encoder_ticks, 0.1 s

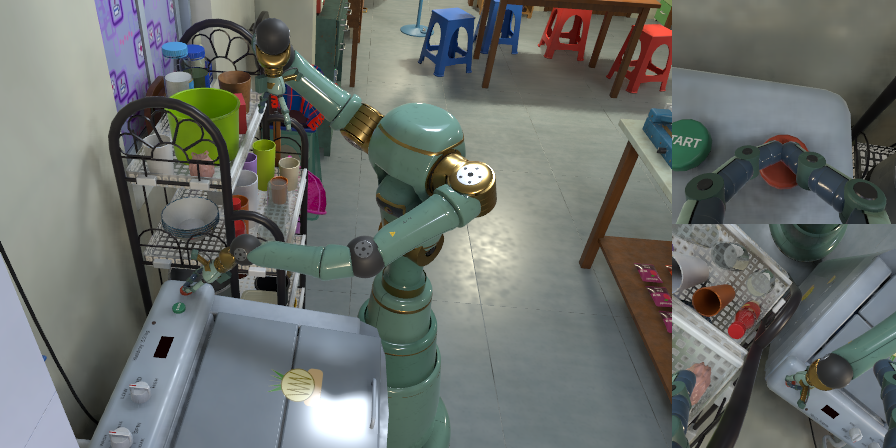R joints 143 45 -95 96 -50 115 149, 308 -166 1305, 0 0 -100, 0 100 0, 83, tips 0 -50 96, 0 49 97. L joints 70 -6 -76 50 -138 39 -64, 556 -162 971, 62 -49 -62, -62 -78 -1, 0, tips 0 3 95, 0 -5 96. Torso joints 432. Camera 934 720 1864, -54 -58 -61, -76 65 5
3670,2561,971,3138,1480,3359,3739,83,0,-50,96,0,49,97,2850,1975,1185,2621,474,2489,1321,0,0,3,95,0,-5,96,432

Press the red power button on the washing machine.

3669,2561,971,3137,1479,3359,3738,83,0,-49,96,0,49,97,2840,1966,1180,2597,473,2469,1314,0,0,0,93,0,0,94,432
